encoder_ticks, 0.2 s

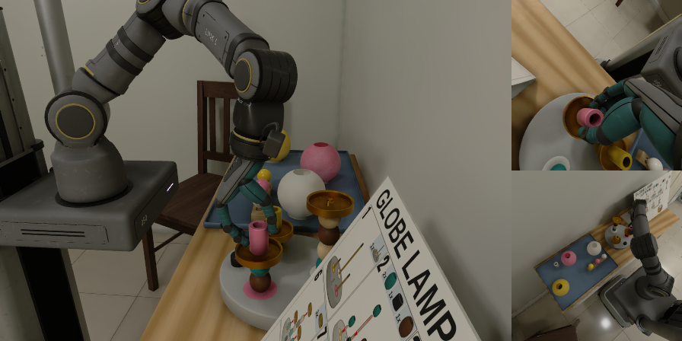R joints -23 42 -66 98 32 76 131, 420 -199 127, 43 -2 -90, -90 4 -44, 30, tips 13 17 104, 19 60 106, 3 59 105. Torso joints 506. Base. Camera 479 -659 410, -12 92 -38, 99 12 -3
1789,2523,1296,3161,2409,2907,3541,30,13,17,104,19,60,106,3,59,105,506,0,0,2048

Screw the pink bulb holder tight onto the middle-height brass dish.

1792,2484,1324,3182,2345,2847,3339,41,13,10,104,19,67,106,3,66,105,506,0,0,2048
